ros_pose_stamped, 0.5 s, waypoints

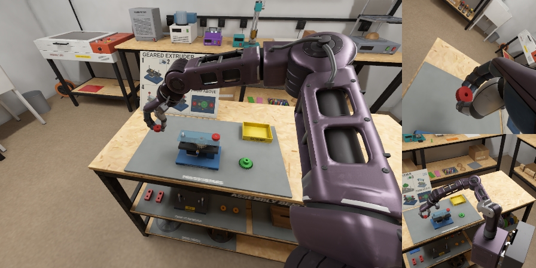R 550 -69 165, -1 0 -100, 75 66 -1, 21, tips 13 22 104, 20 56 105, 5 56 105, -8 36 47, -18 35 43. Base. Head -24 42. Camera 128 -36 493, 68 -30 -67, -40 -92 0
pose: {position: {x: 0.5498, y: -0.0686, z: 0.1654}, orientation: {x: -0.415, y: -0.910, z: 0.001, w: 0.005}}
gripper: {position: 0.0210}
thumb: {thumb_x: 0.0126, thumb_y: 0.0225, thumb_z: 0.1043}
index: {index_x: 0.0200, index_y: 0.0565, index_z: 0.1052}
middle: {middle_x: 0.0047, middle_y: 0.0556, middle_z: 0.1051}
ring: {ring_x: -0.0082, ring_y: 0.0358, ring_z: 0.0468}
little: {little_x: -0.0183, little_y: 0.0349, little_z: 0.0427}
base: {forward: 0.0000, left: 0.0000, turn_left: 0.000}
head: {pan: -0.413, tilt: 0.729}

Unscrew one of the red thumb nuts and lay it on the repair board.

pose: {position: {x: 0.5618, y: -0.0048, z: 0.1303}, orientation: {x: -0.750, y: -0.662, z: 0.000, w: 0.002}}
gripper: {position: 0.0062}
thumb: {thumb_x: 0.0136, thumb_y: 0.0396, thumb_z: 0.0995}
index: {index_x: 0.0188, index_y: 0.0480, index_z: 0.1030}
middle: {middle_x: 0.0047, middle_y: 0.0481, middle_z: 0.1022}
ring: {ring_x: -0.0083, ring_y: 0.0355, ring_z: 0.0470}
little: {little_x: -0.0179, little_y: 0.0344, little_z: 0.0431}
base: {forward: 0.0000, left: 0.0000, turn_left: -0.001}
head: {pan: -0.411, tilt: 0.730}
